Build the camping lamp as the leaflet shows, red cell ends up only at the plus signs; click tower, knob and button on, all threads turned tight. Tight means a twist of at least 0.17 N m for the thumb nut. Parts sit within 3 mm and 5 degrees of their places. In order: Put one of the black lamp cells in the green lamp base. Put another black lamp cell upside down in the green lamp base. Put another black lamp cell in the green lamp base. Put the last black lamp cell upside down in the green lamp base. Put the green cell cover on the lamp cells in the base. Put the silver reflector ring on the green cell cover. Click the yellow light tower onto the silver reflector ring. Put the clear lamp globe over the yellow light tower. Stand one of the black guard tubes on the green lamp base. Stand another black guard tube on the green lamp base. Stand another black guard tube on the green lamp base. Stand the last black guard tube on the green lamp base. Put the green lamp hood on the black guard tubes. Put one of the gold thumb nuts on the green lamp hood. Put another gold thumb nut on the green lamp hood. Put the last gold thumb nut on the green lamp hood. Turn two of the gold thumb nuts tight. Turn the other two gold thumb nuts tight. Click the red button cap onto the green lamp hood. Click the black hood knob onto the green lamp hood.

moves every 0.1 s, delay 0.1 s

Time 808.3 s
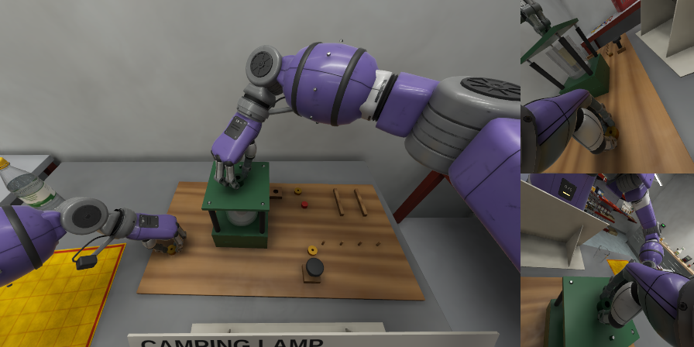C548 R488590323496600500433497426018t515528624i524561626m506561625r489543556e560539299 L441637305500600500406500466015t515472625i524441626m506444626r490457556e381560244 E500547

R500506500
hold
Li497513495
hold
R500500500t502513496i498491497m500496498 L500498500
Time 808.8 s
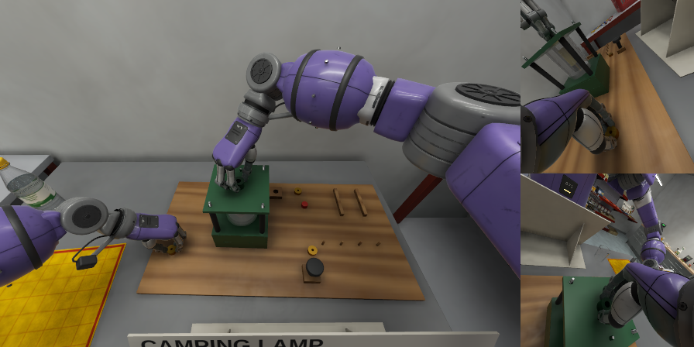C548 R488591323496600500433497426018t515528624i524561626m506561625r489543556e560540299 L441637305500600500406500466015t515472625i524441626m506444626r490457556e381560244 E500547

Rt501504499i499497499m500499499 L500486500
R500499500t500499500i500501500m500501500 L500471501
R500498500t500499500i500501500m500501500 L502456503500499500500
R500496500t500499500i500502500m500502500 L505449505500498500500
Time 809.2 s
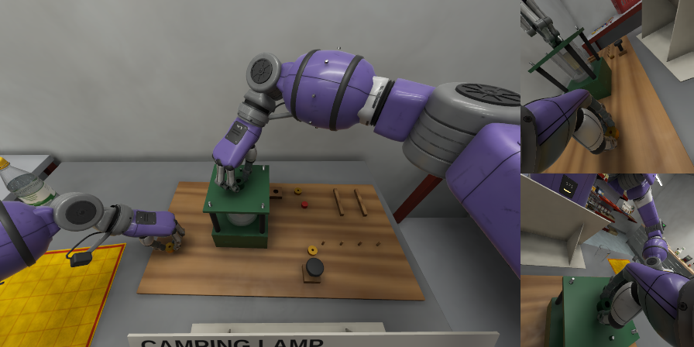C548 R488591323496600500433497426021t515527624i524562626m506563625r489543556e560540299 L441629305500600500406500466015t514472625i524441626m506444626r490457556e379555242 E500547

R500485500t500498500i500502500m500503500e500489501 L513447512500496500500
R503475502500502500500t500495500i500507500m500506500r500499502e503483501 L521451520500494500500
R516477511500512499500t500490500i500513499m500511500r500499505 L528454527500492500500
R530487521499523499500t500493500m500510500r501499505 L532457532500491500500
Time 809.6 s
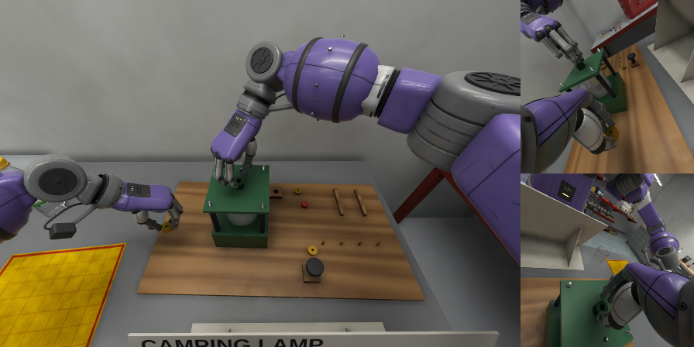C548 R490583325496600501428498430033t515521624i524570626m506570625r489542558e563535299 L449606313500600500409500458015t514472625i524441626m506444626r490457556e381553248 E500547

R539499527499530499500r501499506 L535460534500490500500
R541506528499532500500i499502500r500499505 L536460536500489500500
R540511528499532500500r500499504e537500486 L535462535500489500500e527499544
R541511529499532499500 L535464534500489499500e530494544
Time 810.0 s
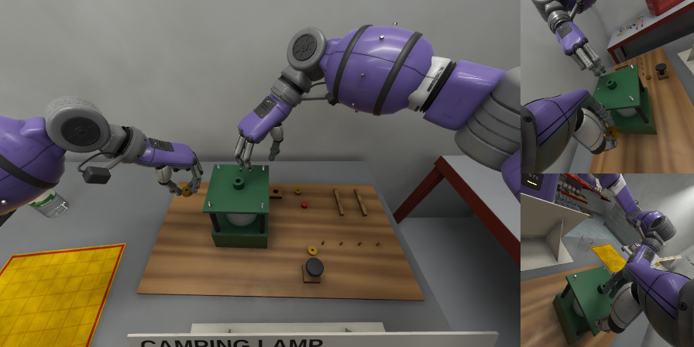C548 R504584335497600500407497463044t515517624i524576625m506576625r490541564e579535294 L462591326500600500415500447015t514472625i524441626m506444626r490457556e390555266 E500547

R541513529500532499500r500500501 L532474531500490500500
R540516528500531499500 L526489525501492500500t504480493
R537523525500529499500 L515506515
R531527522500525499500 L504518505
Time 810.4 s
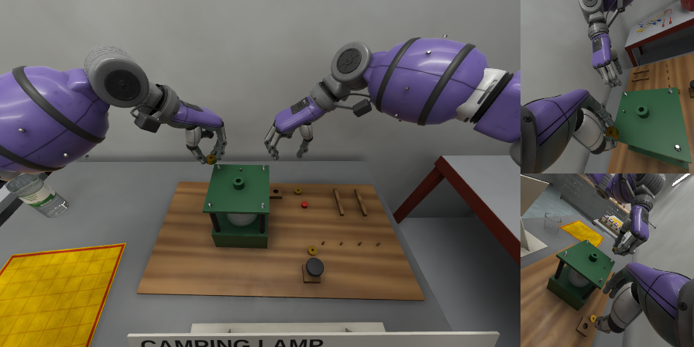C548 R522590347499600500400499508044t515517624i523576625m506576625r490540566e589537288 L474582338500600500423500436015t515472625i524441626m506444626r490457556e400555278 E500547

R523532516500519499500 L499516500500500500500
R517536512500514499500e503512497
R510536507500508500500e499513499
R505535504500504500500e497515499
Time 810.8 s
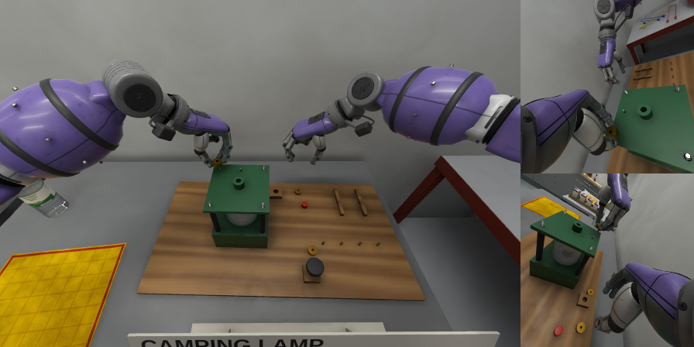C548 R531604353500600500406500533044t515517624i523576625m506576625r490540566e591542286 L475587338500600500423500436015t515472624i524441626m506444626r490457556e400556277 E500547

R502534501e495517500
R500534500e494518500
R499533500501500500500e493518501
R500533500e492518501
